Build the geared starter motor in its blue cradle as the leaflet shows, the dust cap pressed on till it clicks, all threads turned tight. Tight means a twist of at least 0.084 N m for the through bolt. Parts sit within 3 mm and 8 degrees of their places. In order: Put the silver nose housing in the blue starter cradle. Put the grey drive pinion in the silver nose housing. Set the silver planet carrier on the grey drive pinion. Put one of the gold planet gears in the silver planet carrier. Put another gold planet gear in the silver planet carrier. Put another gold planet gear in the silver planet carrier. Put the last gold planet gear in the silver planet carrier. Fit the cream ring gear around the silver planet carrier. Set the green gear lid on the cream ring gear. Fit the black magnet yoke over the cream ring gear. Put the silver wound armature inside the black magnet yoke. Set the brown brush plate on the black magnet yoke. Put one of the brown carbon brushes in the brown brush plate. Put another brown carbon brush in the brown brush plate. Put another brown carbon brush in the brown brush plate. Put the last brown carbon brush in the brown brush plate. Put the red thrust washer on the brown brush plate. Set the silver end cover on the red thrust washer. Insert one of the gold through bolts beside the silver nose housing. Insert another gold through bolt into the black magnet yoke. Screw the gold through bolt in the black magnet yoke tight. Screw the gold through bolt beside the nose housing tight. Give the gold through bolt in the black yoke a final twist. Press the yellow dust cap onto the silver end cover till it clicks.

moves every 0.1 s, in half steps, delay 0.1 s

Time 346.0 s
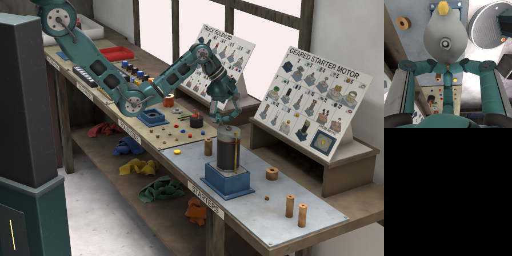C523 R524684682500600500400500499008t500489636i510506637m488507639e452657663

Rm501499498
Rm502499498
Rm502499497
R500506500m502499498
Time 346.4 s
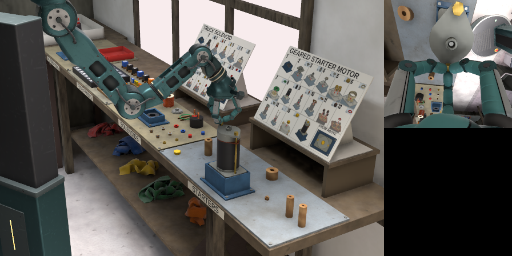C523 R524684682500600500401500488007t500489636i510506637m489507638e452658661

R500516500501500502500
R500518500501526502500
R497516499501574502500t500499501i501501501
R498514501499608503500t500498502m499500502
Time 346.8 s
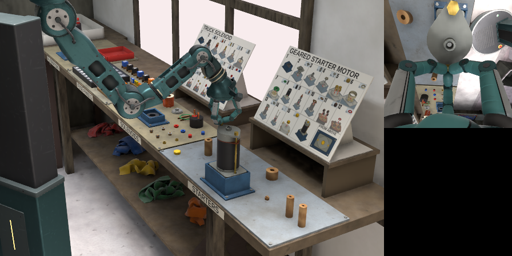C523 R524685682501600501400501503004t500490635i509505635m491505635e452658661

R500514500499618503500
R500514500499620503500t500497503i503501503
R501514502499620503500m498501503
R502508499498566501500i503502503
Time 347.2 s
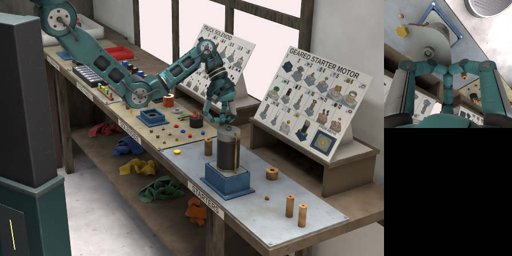C523 R524685682500600501438499579004t500490635i509505635m491505635e456653668

R502496499498472501500t500496504i503502504m498501504
R500492500498406501500t500496504i503502503m498501503
R499496498498386501500t500499501m498501502
R498500496500382500500t500501499
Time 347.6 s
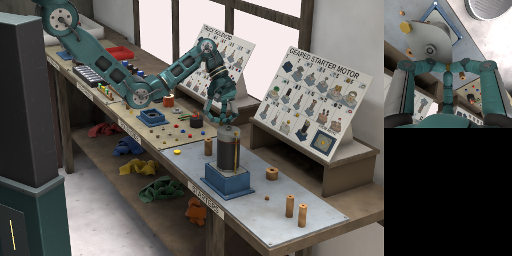C523 R524685682499600500419499559010t500486638i511507638m489506638e456653668

R499500498500382500500t500502498i499500499m499500500
R500506500501408497500m500500499
R502516499501456497500
R500518500500516500500i499499499m501500499
